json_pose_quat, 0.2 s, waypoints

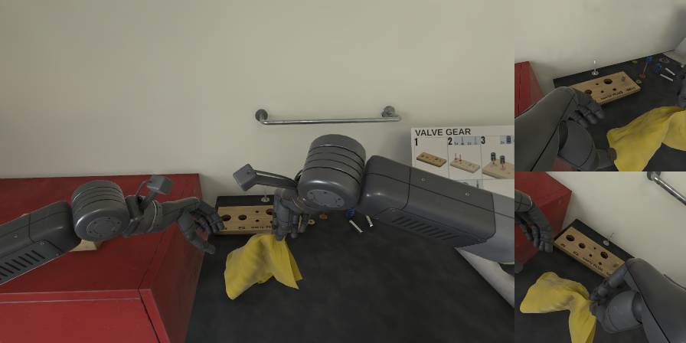R 515 29 173, -3 14 -99, 98 20 0, 0, tips 18 40 123, 23 54 127, 7 51 125, -13 47 121, -28 49 109. L 523 170 140, 3 -60 -80, -100 -3 -2, 46, tips 15 -16 125, 21 -78 125, 4 -78 125, -13 -78 121, -28 -81 109. Base. Head 9 20. Camera 164 15 503, 87 14 -48, 15 -99 -2
{"right": {"position": [0.515, 0.029, 0.173], "rotation": [0.055, -0.629, -0.774, -0.044], "gripper": 0.000, "thumb": [0.018, 0.040, 0.123], "index": [0.023, 0.054, 0.127], "middle": [0.007, 0.051, 0.125], "ring": [-0.013, 0.047, 0.121], "little": [-0.028, 0.049, 0.109]}, "left": {"position": [0.523, 0.170, 0.140], "rotation": [0.216, 0.677, -0.664, 0.235], "gripper": 0.046, "thumb": [0.015, -0.016, 0.125], "index": [0.021, -0.078, 0.125], "middle": [0.004, -0.078, 0.125], "ring": [-0.013, -0.078, 0.121], "little": [-0.028, -0.081, 0.109]}, "base": [0.000, 0.000, 0.000], "head": [0.148, 0.351]}

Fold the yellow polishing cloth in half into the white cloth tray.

{"right": {"thumb": [0.022, 0.079, 0.099], "index": [0.017, 0.022, 0.110], "middle": [0.005, 0.039, 0.119]}, "left": {"position": [0.524, 0.167, 0.135], "rotation": [0.233, 0.687, -0.639, 0.257], "gripper": 0.053, "thumb": [0.015, -0.013, 0.125], "index": [0.021, -0.079, 0.125], "middle": [0.004, -0.080, 0.125], "ring": [-0.013, -0.081, 0.121], "little": [-0.028, -0.085, 0.109]}}
